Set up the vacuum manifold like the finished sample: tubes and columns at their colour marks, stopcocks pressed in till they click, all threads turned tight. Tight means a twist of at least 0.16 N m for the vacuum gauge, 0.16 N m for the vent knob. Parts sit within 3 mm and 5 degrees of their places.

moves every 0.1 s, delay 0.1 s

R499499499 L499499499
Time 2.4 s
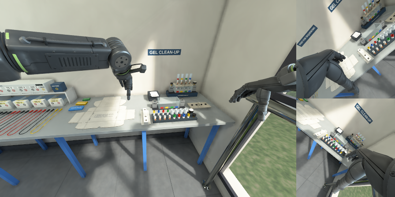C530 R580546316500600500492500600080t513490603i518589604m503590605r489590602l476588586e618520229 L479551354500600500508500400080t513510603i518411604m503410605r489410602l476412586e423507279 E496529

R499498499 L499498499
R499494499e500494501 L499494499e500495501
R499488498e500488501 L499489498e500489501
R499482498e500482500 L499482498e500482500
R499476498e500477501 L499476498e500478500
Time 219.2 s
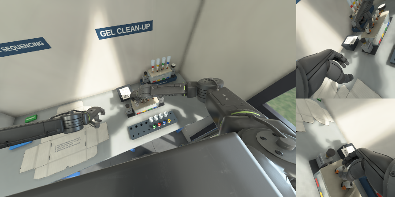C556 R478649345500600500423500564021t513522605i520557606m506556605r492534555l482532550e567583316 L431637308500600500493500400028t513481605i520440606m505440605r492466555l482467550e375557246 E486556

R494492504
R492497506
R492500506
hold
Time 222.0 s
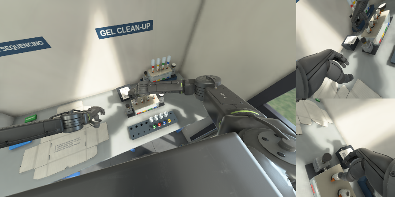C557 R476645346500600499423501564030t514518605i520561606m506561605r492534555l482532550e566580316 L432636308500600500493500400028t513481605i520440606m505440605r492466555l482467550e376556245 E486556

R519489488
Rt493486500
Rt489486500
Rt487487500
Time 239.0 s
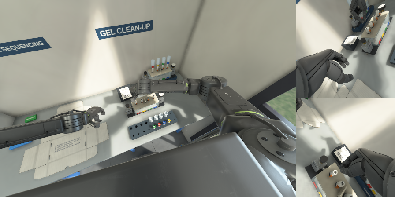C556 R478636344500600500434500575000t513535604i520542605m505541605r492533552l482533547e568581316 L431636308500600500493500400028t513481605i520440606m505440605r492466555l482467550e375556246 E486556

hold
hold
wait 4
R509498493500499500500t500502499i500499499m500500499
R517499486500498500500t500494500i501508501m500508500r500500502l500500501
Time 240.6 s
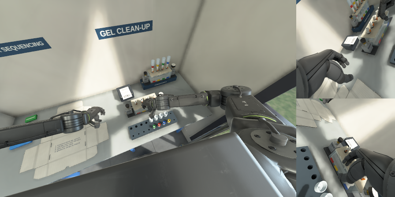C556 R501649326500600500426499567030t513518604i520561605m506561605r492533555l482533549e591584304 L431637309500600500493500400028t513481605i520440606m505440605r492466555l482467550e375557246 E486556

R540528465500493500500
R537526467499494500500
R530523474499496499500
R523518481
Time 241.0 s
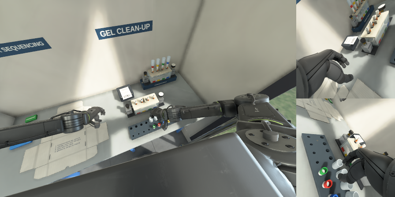C556 R516660313499600500421499561031t513518604i520561605m506561605r492533555l482533549e603584293 L431637309500600500493500400028t513481605i520440606m505440605r492466555l482467550e375557247 E486556

R513511489500499500500
R506505495500499500500
hold
hold
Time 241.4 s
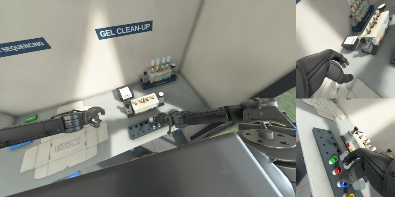C556 R520664309500600500420500560031t513518604i520561605m506561605r492533555l482533549e605584290 L431637309500600500493500400028t513481605i520440606m505440605r492466555l482467550e375557247 E486556

hold
hold
hold
R499500499
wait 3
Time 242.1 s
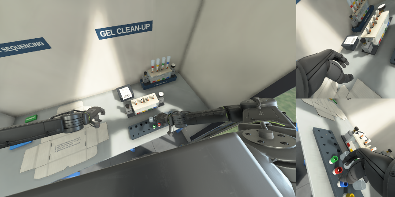C556 R520664309500600500420500559031t513518604i520561605m506561605r492533555l482533549e605584290 L431637309500600500493500400028t513481605i520440606m505440605r492466555l482467550e375557247 E486556

R500505498t500502500i500497500m500497500
R499511498t500504500i500495500m500495500
R499515498i500495500
R500514499t500503500i500494500m500495500
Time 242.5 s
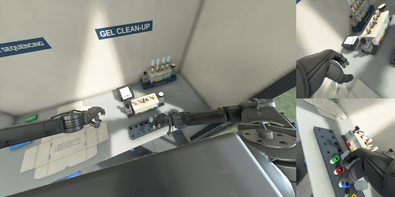C556 R520666309500600500419500559025t513520604i520558606m506558605r492533555l482533549e604585290 L431637309500600500493500400028t513481605i520440606m505440605r492466555l482467550e375557247 E486556

R500509499t500503501i500494500m500495500
Ri500494500m500495500
Rt500504500i500494500m500495500
Rt500506500i500494500m500495500
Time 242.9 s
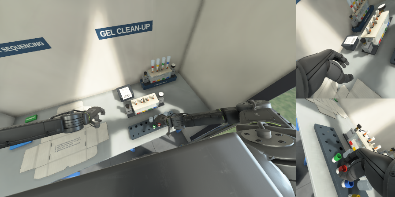C556 R520670309500600500420500559016t513523605i520551606m506552605r492533555l482533549e603587290 L431637309500600500493500400028t513481605i520440606m505440605r492466555l482467550e375557247 E486556

Rt500501500i500499500m500495500
R501500499t500503499i500497499m500499499
Rt500508497i499495498m499498498r500500499
Rt501511497m499498498r500500497l501500498
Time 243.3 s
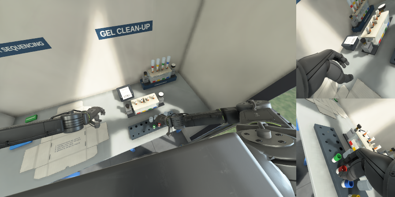C556 R520670309500600500420500559013t513524605i520549606m505550605r492533555l482533549e603587290 L431637309500600500493500400028t513481605i520440606m505440605r492466555l482467550e375557247 E486556

Rt501508498
Rm500497499
R500492499r500500498l500500498
R499477500501501500500r500500498e505488505
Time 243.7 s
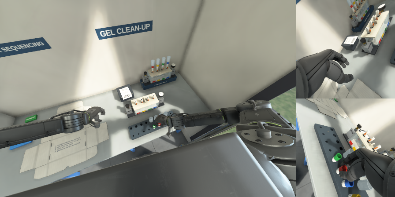C556 R520670309500600500420500559012t512524604i520549606m505550605r492533552l482533548e603587290 L431637309500600500493500400028t513481605i520440606m505440605r492466555l482467550e375557247 E486556

R492464506t501508498r500500498l500500498
R482457516501503500500r500501498l500501498
R470458525500505500500t501509498i499494498
R460463533500506500500m500496499r500501498
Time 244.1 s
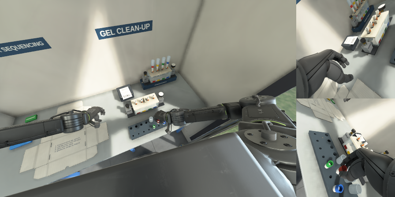C556 R516658312500600501421499561012t512524604i520549606m505550605r492534550l482534545e604583293 L431636309500600500493500400028t513481605i520440606m505440605r492466555l482467550e375557247 E486556

R455468537500506500500l500501499
R452471539500507500500e459501534
R452472539500507500500t502510497m500496498r500501499l500501499e456498534
R452472540500507500500
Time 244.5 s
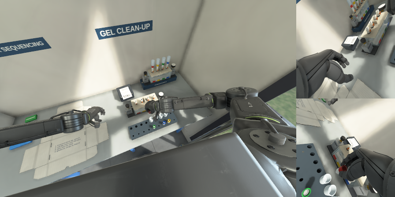C556 R501647325500600500426500567012t512524605i520549606m505550605r492534548l482535544e593583303 L431636309500600500493500400028t513481605i520440606m505440605r492466555l482467550e375556246 E486556

R454472539500507500500
R456473537501507501500
R462478531501506501500r499501499l500500499
R470485524501504501500
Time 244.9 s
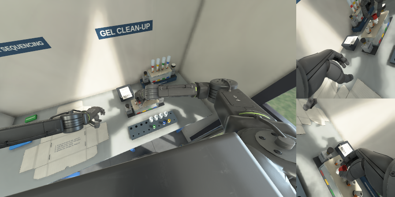C556 R485637339500600500432500573012t513525604i520549606m505549605r492535548l482535543e578581313 L431636308500600500493500400028t513481605i520440606m505440605r492466555l482467550e375556246 E486556

R480493516
R490501508500501500500
R497505503
hold
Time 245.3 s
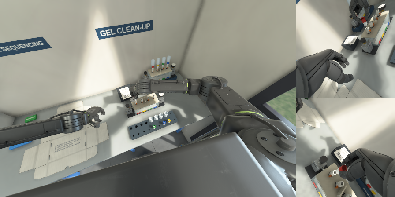C556 R478636344500600500434500575012t513525604i520549606m505549605r491536547l481535543e569581316 L431636308500600500493500400028t513481605i520440606m505440605r492466555l482467550e375556246 E486556

R502502499
hold
hold
hold
hold
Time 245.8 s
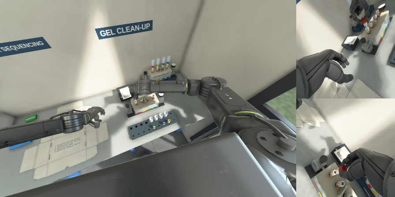C556 R478636345500600500434500575012t513525604i520549606m505549605r491536547l481535543e568581316 L431636308500600500493500400028t513481605i520440606m505440605r492466555l482467550e375556246 E486556

hold
hold
R502499499
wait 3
R501500499
R501501499500500503500
R501502499499500505500
R501504499
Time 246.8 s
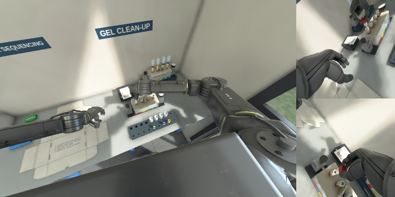C556 R479637345498600500434499575012t513525604i520549606m505549605r491536547l481535543e570582315 L431636308500600500493500400028t513481605i520440606m505440605r492466555l482467550e375556246 E486556

R501505499e501501499
R500506499e498500500
R500507499
R500507500
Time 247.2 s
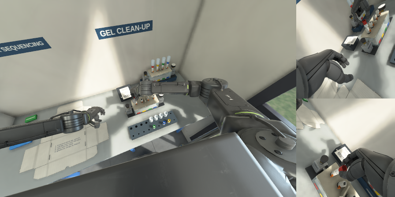C556 R478639344496600499434498575012t513525604i520549606m505549605r491536547l481535543e570583315 L431637308500600500493500400028t513481605i520440606m505440605r492466555l482467550e375557246 E486556

R501507500
R501506499
R501505499
R501503499
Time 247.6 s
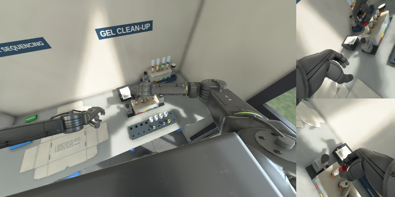C556 R478642345496600499434498575012t513525604i520549606m505549605r491536547l481535543e569584315 L431637308500600500493500400028t513481605i520440606m505440605r492466555l482467550e375557246 E486556

hold
R501499499
Rt501509498i498493498m500497499
hold
hold
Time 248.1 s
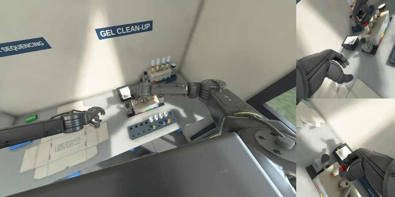C556 R478642345496600499434498575012t513525604i520549606m505549605r491536547l481535543e569584315 L431637309500600500493500400028t513481605i520440606m505440605r492466555l482467550e375557246 E486556

R501500499
hold
Ri499494498
Rt500504499i500497499m500499499
R502499499t500499500i500501500m500501500
hold
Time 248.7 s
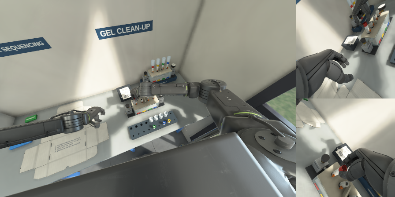C556 R478642345496600499434498575013t513524604i520549606m506550605r491536547l481535543e569584315 L431637308500600500493500400028t513481605i520440606m505440605r492466555l482467550e375557246 E486556

Rt500498500i499502500m500502500
R502489499t500498500i499502500m500502500
R503475498t500496500i500504500m500504500
R515474492501499500500t500493500i500511499m500509500r500498502l500499503
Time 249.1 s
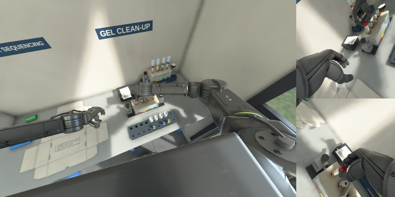C556 R479638344496600499434498575018t513521605i519552606m506553605r491536547l481535543e570583315 L431637308500600500493500400028t513481605i520440606m505440605r492466555l482467550e375557246 E486556

R532486484501497500500t500495500r501497503
R547504478500496499500t500498500i500507499m500506500r500500504l501498505
R554518474500495499500i500502500r500500503l501499502
R556526473500494499500r500500502l501498503
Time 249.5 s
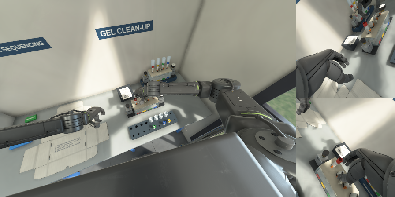C556 R489636340496600500432497573031t513517605i520561605m506560605r492534551l482533547e579581312 L431637308500600500493500400028t513481605i520440606m505440605r492466555l482467550e375557246 E486556

R556530473500494499500r500500502e546495472
R556531473500494499500r500500502
R556531473500494498500l500500501
R556531473500494498500r500500502
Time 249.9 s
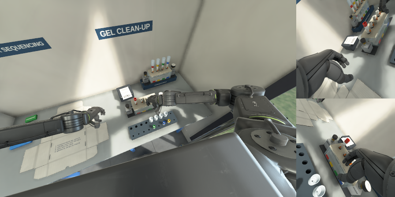C556 R511648329497600500426498567031t513517605i520561605m506561605r492534553l482532549e599579300 L431637309500600500493500400028t513481605i520440606m505440605r492466555l482467550e375557246 E486556

R555531473500494499500
R554530473500494499500l500501501
R552529474500494499500r500500501
R544525478
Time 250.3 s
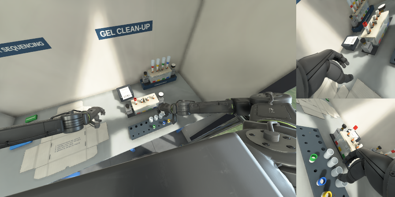C556 R527657322499600500422499562031t513517605i520561605m506561605r492534555l482533550e608577291 L431637309500600500493500400028t513481605i520440606m505440605r492466555l482467550e375557247 E486556

R533521483500497499500
R520515489
R510508495
hold
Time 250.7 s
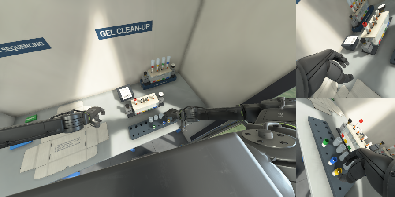C556 R538664317499600501420499560031t513517605i520561605m506561605r492534555l482533550e613575285 L431637309500600500493500400028t513481605i520440606m505440605r492466555l482467550e375557247 E486556

R501500499
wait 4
R499499499
hold
R499500499
R499500499
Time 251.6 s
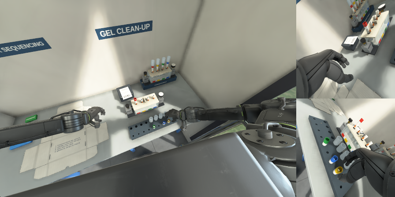C556 R538665316500600500420499560031t513517605i520561605m506561605r492534555l482533550e613575284 L431637309500600500493500400028t513481605i520440606m505440605r492466555l482467550e375557247 E486556

hold
hold
R500505499t500504500i500496500m500497500
R500510499t500505500i500495500m500495500
R500513499t500505500i500495500
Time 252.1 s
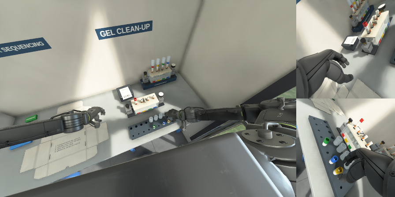C556 R538666316500600500420500560028t513519605i520560605m506560605r492534555l482533550e613576284 L431637309500600500493500400028t513481605i520440606m505440605r492466555l482467550e375557247 E486556

R500512499500499499500t500505500i500495500m500495500
R500509498t500504500i500495500m500495500
R500504498t500504500i500495500m500495500
R500501499500500500500t500504500i500495500m500495500
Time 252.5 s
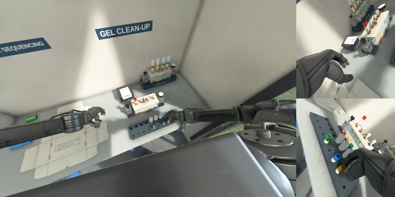C556 R538669316500600500419500559017t513524605i520554605m506554605r492534555l482533550e612578285 L431637309500600500493500400028t513481605i520440606m505440605r492466555l482467550e375557247 E486556

Rt500499500i500499500m500495500
Rt500503499i500498499m500499499
Rt500508498i500497499m499499499r500500499l501500499
Rr500500497l501500498
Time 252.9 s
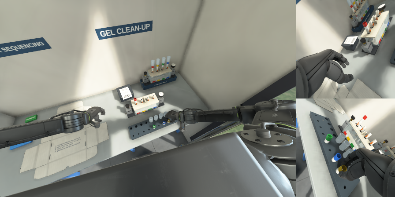C556 R538670316500600500419500559015t513523605i520552606m506550605r492534555l482533550e612578285 L431637309500600500493500400028t513481605i520440606m505440605r492466555l482467550e375557247 E486556

R500498499m500498499
R500487499t501506498i499496499m500497499l500500498
R498473500r500500498l500500498
R488462506500501500500r500500498
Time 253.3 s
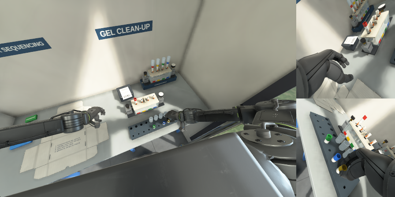C556 R538667316500600500419500559013t513526604i520552606m505551605r492534552l482533548e613576285 L431637309500600500493500400028t513481605i520440606m505440605r492466555l482467550e375557247 E486556

R478458513500503500500e497486514
R465462521500504500500t501507499i499495499r500501498l500501498
R457469527500505500500
R452474530500506500500m500497499r500501498
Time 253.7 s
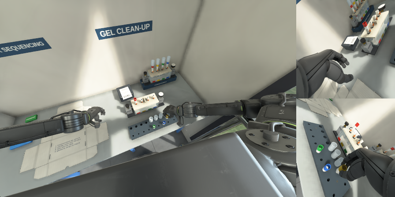C556 R530654322500600500421500562013t513526604i520551606m505551605r492535550l482534546e610573291 L431637309500600500493500400028t513481605i520440606m505440605r492466555l482467550e375557247 E486556

R451476531500506500500t501508498l500501499
R451476530500506500500i499495498
R451476530500506501500r500501499
R451476530500506501500l500500499e459504532
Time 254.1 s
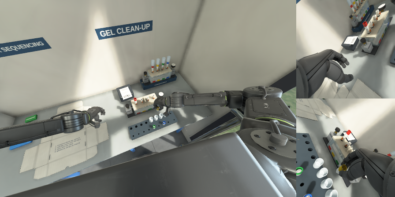C556 R513646332501600499426501567012t513526605i520551606m505551605r492535549l482535544e598577302 L431637309500600500493500400028t513481605i520440606m505440605r492466555l482467550e375557246 E486556

R452476531500506500500e455501532
R454477529501506500500t501509497m500496498r500500499
R458480526501506500500
R467485521
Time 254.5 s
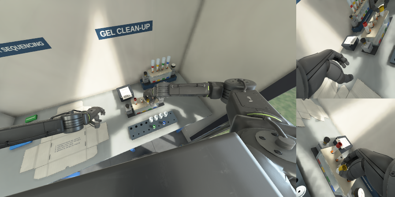C556 R497638343501600499431501572012t513526604i520551605m505551605r492536548l482535544e584578312 L431637308500600500493500400028t513481605i520440606m505440605r492466555l482467550e375557246 E486556

R476491515t500509498m500497499
R486498508
R494504503500501500500
R500506500
